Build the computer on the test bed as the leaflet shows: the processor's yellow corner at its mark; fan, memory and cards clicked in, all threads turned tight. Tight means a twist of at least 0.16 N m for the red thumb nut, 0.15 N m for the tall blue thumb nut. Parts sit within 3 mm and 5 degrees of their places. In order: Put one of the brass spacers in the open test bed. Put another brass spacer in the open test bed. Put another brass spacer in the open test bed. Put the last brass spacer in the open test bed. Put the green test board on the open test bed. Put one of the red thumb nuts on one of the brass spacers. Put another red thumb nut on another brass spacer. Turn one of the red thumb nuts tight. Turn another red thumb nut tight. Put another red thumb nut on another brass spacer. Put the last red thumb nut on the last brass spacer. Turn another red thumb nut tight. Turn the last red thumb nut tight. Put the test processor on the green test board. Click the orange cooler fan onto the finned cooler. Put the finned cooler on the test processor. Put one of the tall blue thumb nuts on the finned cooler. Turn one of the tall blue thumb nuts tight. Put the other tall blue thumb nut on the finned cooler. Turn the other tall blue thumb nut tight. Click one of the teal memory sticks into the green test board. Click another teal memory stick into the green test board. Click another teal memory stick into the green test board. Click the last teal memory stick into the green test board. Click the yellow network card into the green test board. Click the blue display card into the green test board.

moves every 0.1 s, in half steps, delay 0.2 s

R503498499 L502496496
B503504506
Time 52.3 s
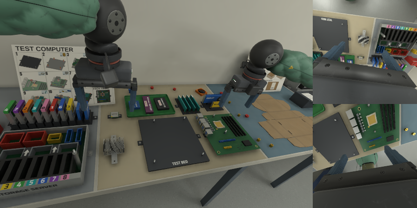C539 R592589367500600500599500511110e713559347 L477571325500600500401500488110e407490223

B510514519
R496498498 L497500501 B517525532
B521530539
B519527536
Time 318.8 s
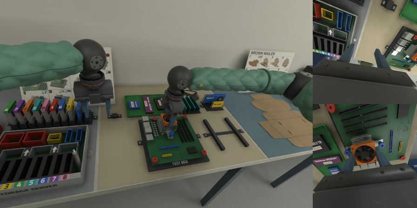C539 R530621370500600500525500403059e656563377 L460602349500600500594500534060e379539253

R507498499
hold
hold
hold
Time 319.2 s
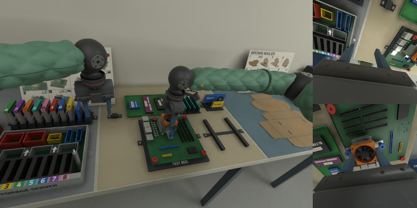C539 R531621370500600500524500403059e657563376 L461602350500600500594500534060e379539253

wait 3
R501498498
R500502500502502501500
R499504502
R500506500
R500506500
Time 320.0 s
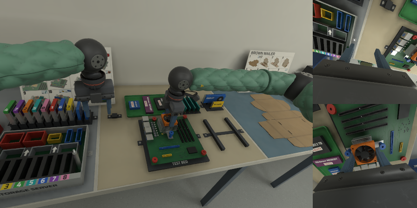C539 R530622370500600501524501403059e656563376 L461602350500600500594500534060e379539253

R501508498
R503508499
R504510497
R504508497
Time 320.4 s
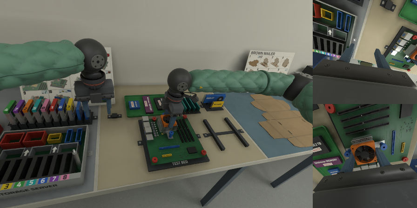C539 R530624370500600501524501403059e656565377 L461602350500600500594500534060e379539253

R504514497
R503518499 L503498499
R503524499
R503528499
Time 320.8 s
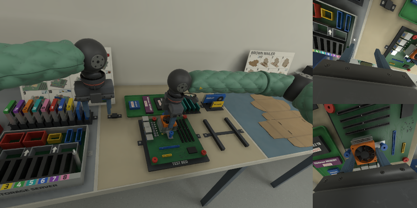C539 R530624370500600501524501403059e656565376 L461601349500600500594500534060e379538253

R504532497
R504536497
R503498499
hold
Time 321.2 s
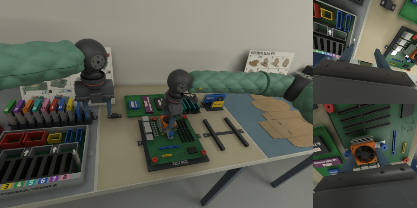C539 R530624370499600501524501403059e656566377 L461602349500600500594500534060e379539254

hold
hold
hold
hold
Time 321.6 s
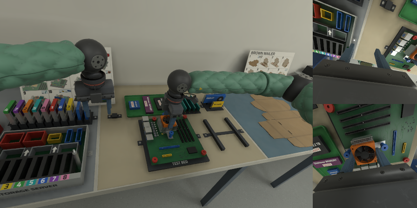C539 R530625370499600501524501403059e656566376 L461602350500600500594500534060e379539254

R504494497
R504492497
hold
hold
R504496497500500500500
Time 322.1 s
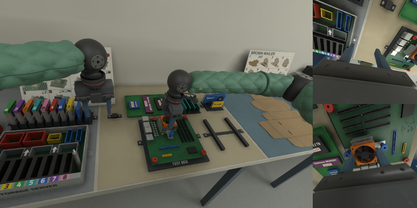C539 R530625370499600501524501403059e656566376 L461602350500600500594500534060e379539253

hold
hold
hold
R504496497500500500511 L503498499
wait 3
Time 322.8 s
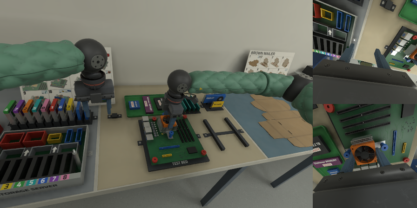C539 R530625370499600501524501403067e656566376 L461602350500600500594500534060e379539253

hold
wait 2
R503482499
R504462502498498499500
R518450526498476499500
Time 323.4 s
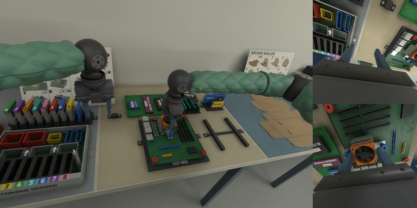C539 R530624370499600501524501403070e656566376 L461602350500600500594500534060e379539254

R537454558500448500500
R552466585500426500500
R559482597500414500460
R562498601500410500460
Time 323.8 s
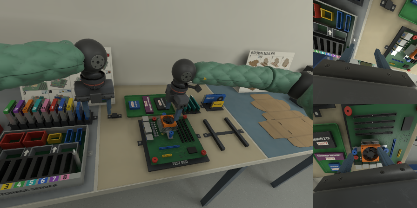C539 R535616378500600500546501411070e660562376 L461602350500600500594500534060e379539254

R561504603500410500460e532500490
R559508597500412500474
R558514596501414498500
R556524591501418498500
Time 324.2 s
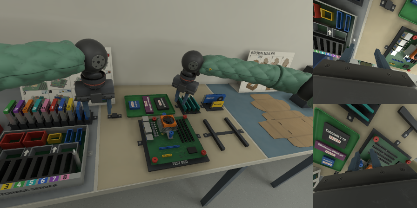C539 R546616400500600500590500456029e669561373 L461602350500600500594500534060e379539253

R549536578500428500500
R538544561500444500500
R527548539502464501500
R516546522503478499500
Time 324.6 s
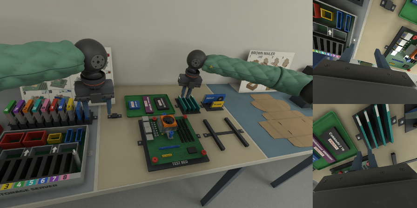C539 R557622418500600499600500509018e674563371 L461602350500600500594500534060e379539253

R508534506
R504518502500496500500
R503506499
hold
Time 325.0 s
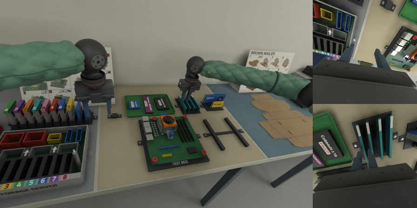C539 R559631422501600500597499523018e675567371 L461602350500600500594500534060e379539253

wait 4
R499496497
hold
hold
hold
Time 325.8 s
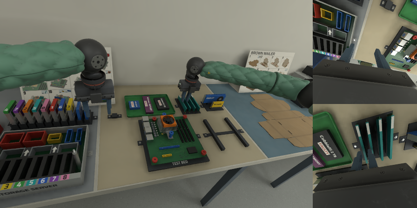C539 R559631422501600499597499523018e675568371 L461602350500600500594500534060e379539253

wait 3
R499506506
R496516512
R497524510
R500524504
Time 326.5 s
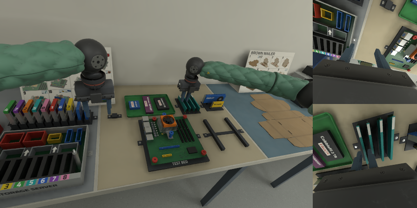C539 R559632423501600499597499523018e674568371 L461602350500600500594500534060e379539253

R502518501
R501508498
R501502498
hold
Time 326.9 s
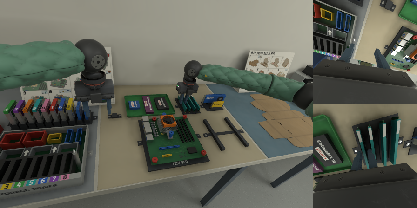C539 R558637424501600499597500523018e673570371 L461602350500600500594500534060e379539253

R503498499502500501482
hold
hold
hold
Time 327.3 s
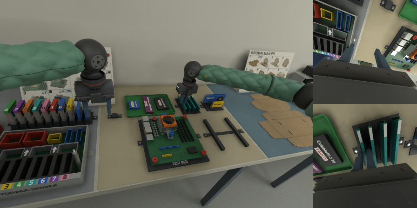C539 R558637424500600500597500523006e673571371 L461602350500600500594500534060e379539253

hold
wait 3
R504480497e488488505
R503460495e491480504
R499434481
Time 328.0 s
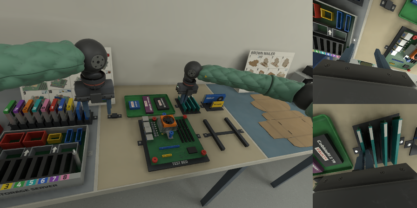C539 R558637424500600500597500523005e673571371 L461602350500600500594500534060e379539253

R493424458
R483434425
R477456399
R473474381498500499500
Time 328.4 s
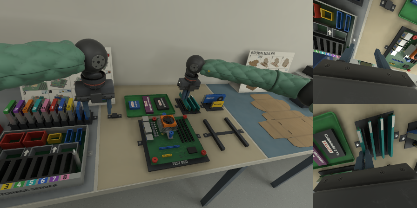C539 R557626420500600500597500523005e674565371 L461602350500600500594500534060e379538253

R473486381
R473492381e486502506
R472494379e480500508
R474496382
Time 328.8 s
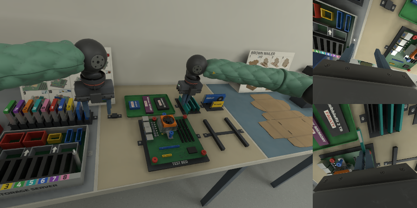C539 R552620398501600500597499523005e675563371 L461602350500600500594500534060e379539253

R476504392
R484524424
R491538457
R500538487
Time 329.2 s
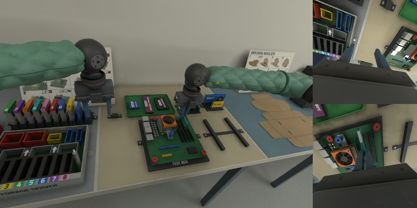C539 R546620374501600500597499523005e672563372 L461602350500600500594500534060e379538253

R502526496
R503514499
hold
hold
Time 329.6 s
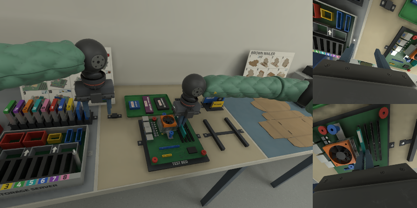C539 R545627369501600500597499523005e671567372 L461602350500600500594500534060e379538254

hold
hold
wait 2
R501498498
R500500500
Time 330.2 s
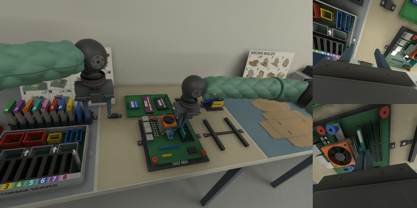C539 R545628369501600500597499523005e671568372 L461602350500600500594500534060e379538253

R497502501
R500504500
R501506498
R503508499
R503508499
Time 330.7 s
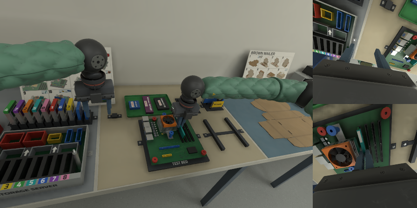C539 R545629369501600500597499523005e670568372 L461602350500600500594500534060e379538253

R504510497
R503514499
R502514501
R502516501
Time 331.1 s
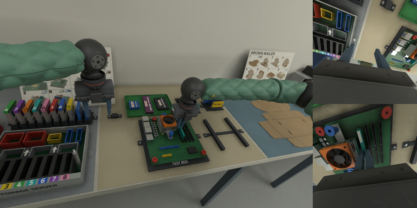C539 R545631369500600500597500523005e670569372 L461602349500600500594500534060e379538253

R502520501
R502526501
R502530501
R502536501
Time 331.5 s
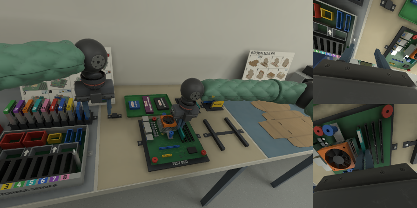C539 R545631369501600500597500523005e670570372 L461602349500600500594500534060e379538254

R502500501
L502498501
hold
hold
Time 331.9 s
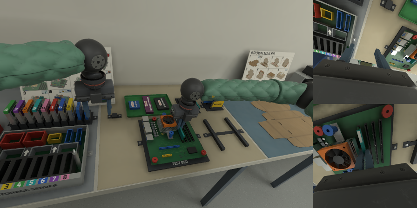C539 R545631369501600499597500523005e670570372 L461602350500600500594500534060e379539254

hold
hold
R502496501
R502494501
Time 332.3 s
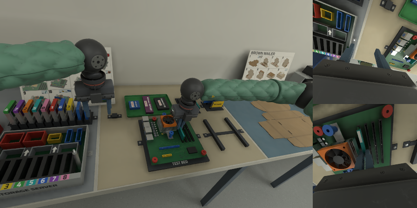C539 R545631369501600499597499523005e670570372 L461602350500600500594500534060e379539254

hold
hold
R504496497
hold
hold
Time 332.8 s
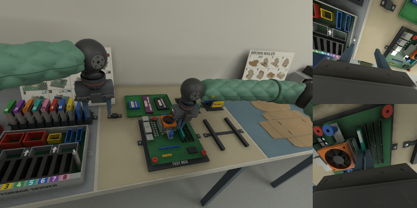C539 R545631369501600499597500523005e670570372 L461602350500600500594500534060e379538254

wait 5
R504496497500500500510
R503496499500500500505
R504494502
hold
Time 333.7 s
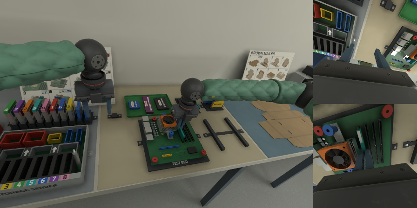C539 R545631369501600499597500523011e670570372 L461602350500600500594500534060e379538253

hold
hold
hold
R504488500
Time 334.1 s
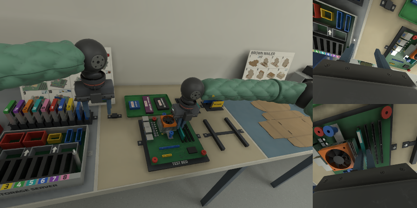C539 R545631370501600499597500523010e670569372 L461602350500600500594500534060e379538253

R504470505
R513464532502500501500
R527466569
R540478599
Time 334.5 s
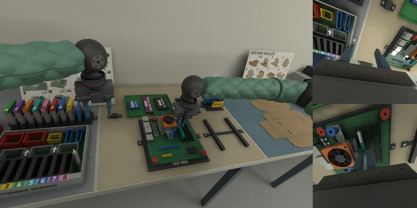C539 R545628370500600499597500523010e671569372 L461602350500600500594500534060e379538253

R544488614500500500508
R546494622
R546496622e509498496 L501498498
R547498620502500501500e503496499 Le503502511
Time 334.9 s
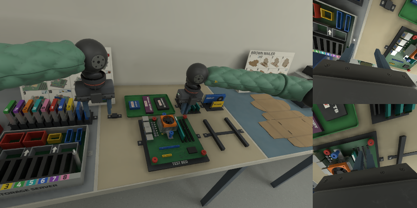C539 R553624392500600500597500523011e676566370 L461602350500600500594500534060e379538254

R545502619
R540514603
R530522579
R519530549
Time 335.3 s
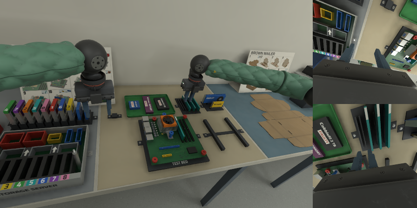C539 R561625417500600499597500523018e679565369 L461602350500600500594500534060e379539253

R511528522
R504516505
R503506499
R501498498
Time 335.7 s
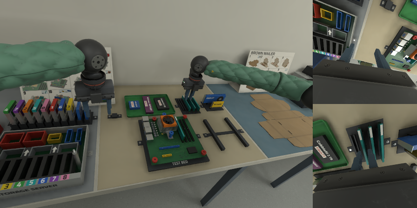C539 R565631426500600500597500523018e678568369 L461602350500600500594500534060e379538253

hold
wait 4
R499508497
R496518498
R496524498
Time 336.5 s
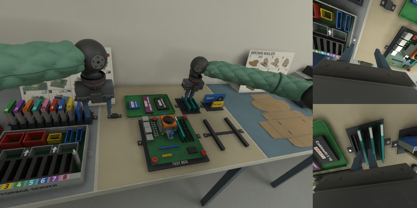C539 R565631426500600500597500523018e678568369 L461602350500600500594500534060e379538253

R501522498
R504516497
R504508497
R501502498
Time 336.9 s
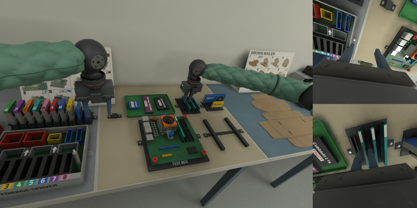C539 R564636426500600500597500523018e677570369 L461602350500600500594500534060e379538253

hold
R501498498500502500482
hold
hold
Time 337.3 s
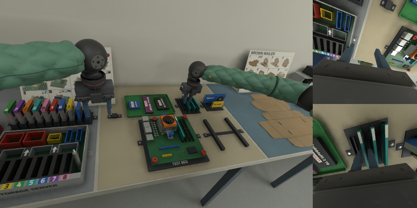C539 R564637426500600500597500523018e677571369 L461602350500600500594500534060e379538253

hold
hold
hold
R501496498
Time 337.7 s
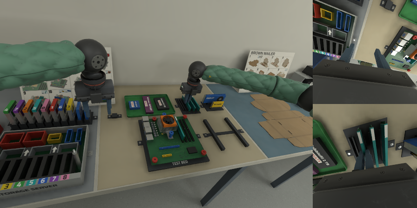C539 R564637426500600500597500523005e677571369 L461602350500600500594500534060e379538253

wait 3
R501478498
R499458493
R493440471
R488438446
R480442419e499478502
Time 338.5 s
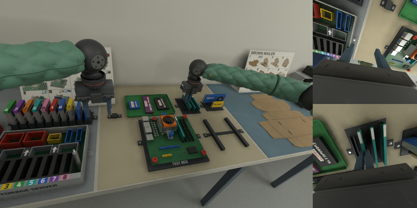C539 R564634426500600500597500522005e677569369 L461602350500600500594500534060e379538253

R475456403e499480502
R472470390
R471478385
R469486379
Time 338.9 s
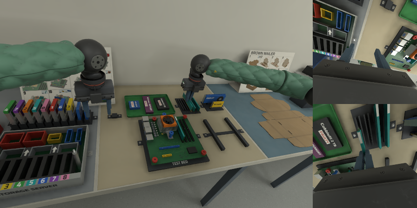C539 R560623411500600501597500522005e679564369 L461602349500600500594500534060e379539253

R468490381
R470496382499498502500
R473506393
R482524427
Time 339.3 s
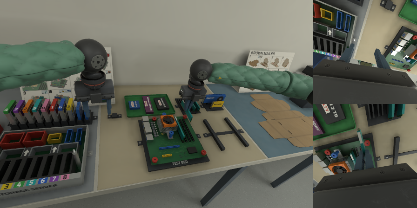C539 R553620387500600501597500522005e678563369 L461602350500600500594500534060e379539253

R489538460
R498536487
R502528496e490512502
R503514499e497504501
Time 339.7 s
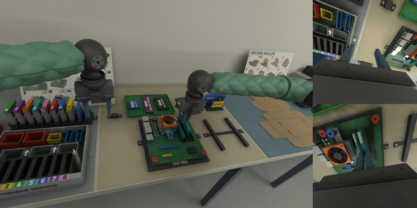C539 R549624371500600501597500523005e675567370 L461602350500600500594500534060e379539253

Re495502502
hold
hold
hold
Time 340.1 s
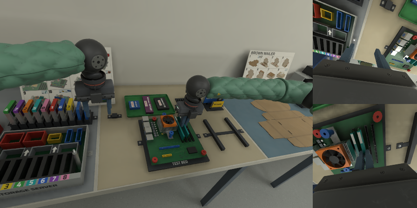C539 R549629371499600500597501523005e675568370 L461602350500600500594500534060e379538253

hold
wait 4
R502500496
R502502496
R502504496
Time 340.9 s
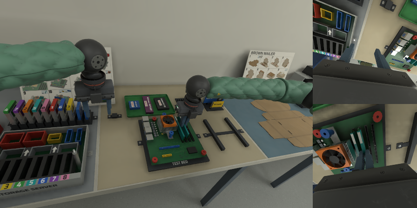C539 R549628371499600500597500523005e675568370 L461602350500600500594500534060e379539253

R501506498
R501508498
R503508499
R503508499
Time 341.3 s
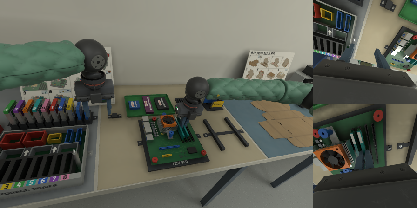C539 R549630371499600500597500523005e675569370 L461602350500600500594500534060e379539253

R503510499
R503512499
R503518499
R503522499
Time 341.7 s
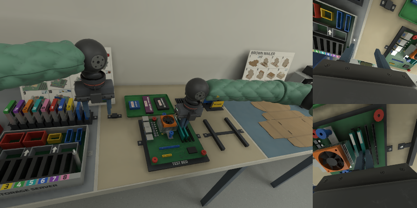C539 R549631371499600501597501523005e675569370 L461602349500600500594500534060e379538253

R503526499
R503530499
R503536499
R503540499
